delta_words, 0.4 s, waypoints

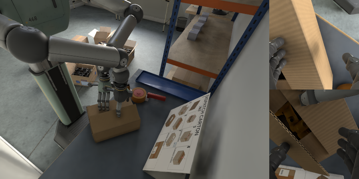R -50 626 475, -2 100 2, 18 -2 98, 92, tips 0 -57 144, 23 53 147, 0 53 147, -23 53 147. L -149 673 542, -1 96 -28, 5 28 96, 110, tips 0 65 145, 23 -63 147, 0 -63 146, -23 -63 147. Base. Camera 776, 3 72 70, 100 -4 0

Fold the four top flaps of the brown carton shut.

R right 2 down 31 near 5 tipaway 1 close 7t500508502i500500500m500501500r500500500 L down 8 away 2 tipaway 2 close 2t500501500i500501501m500502501r500505502 B500500500
